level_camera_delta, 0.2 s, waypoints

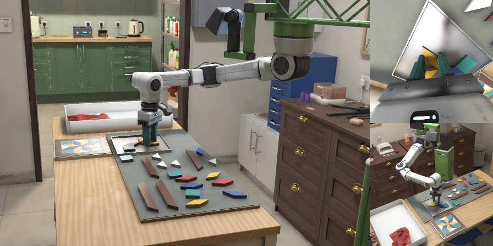R -121 530 1547, 0 100 0, -47 0 -88, 33. Base. Camera 565, 1 28 96, 100 -2 0

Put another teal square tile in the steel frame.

R501491500500500500509 B500500500
